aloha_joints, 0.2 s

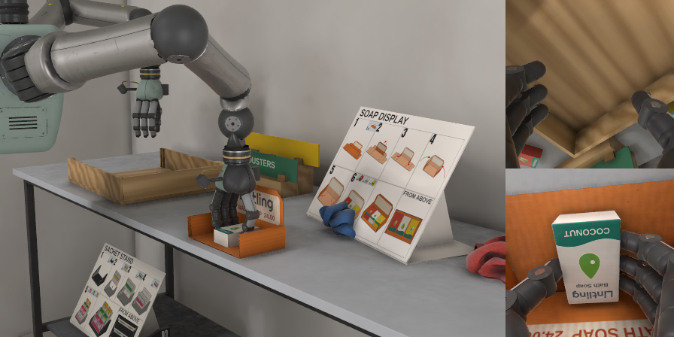R joints 113 54 -128 115 -68 4 43, 463 -310 30, 0 -1 -100, -25 97 -1, 47, tips 0 -32 144, 23 32 146, 0 32 146, -23 32 146. L joints 137 57 -131 122 -79 21 24, 437 324 169, -1 0 -100, 55 84 0, 80, tips 0 50 145, 23 -48 147, 0 -48 147, -23 -48 147. Torso joints 681. Base. Camera -73 -1716 453, 37 91 -19, 93 -38 0
[2.399, 1.000, -2.278, 2.124, -1.378, 0.369, 0.424, 0.63, 0.000, 0.050, 0.145, 0.023, -0.048, 0.147, 0.000, -0.048, 0.147, -0.023, -0.048, 0.147, 1.970, 0.945, -2.227, 2.010, -1.184, 0.066, 0.747, 0.37, 0.000, -0.032, 0.144, 0.023, 0.032, 0.146, 0.000, 0.032, 0.146, -0.023, 0.032, 0.146, 0.681, 0.000, 0.000, 0.000]

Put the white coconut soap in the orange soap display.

[2.330, 0.940, -2.319, 1.918, -1.334, 0.362, 0.172, 0.76, 0.000, 0.059, 0.145, 0.023, -0.058, 0.147, 0.000, -0.058, 0.147, -0.023, -0.058, 0.147, 1.970, 0.944, -2.228, 2.011, -1.186, 0.066, 0.749, 0.37, 0.000, -0.033, 0.144, 0.023, 0.033, 0.146, 0.000, 0.033, 0.146, -0.023, 0.033, 0.146, 0.681, 0.000, 0.000, 0.000]
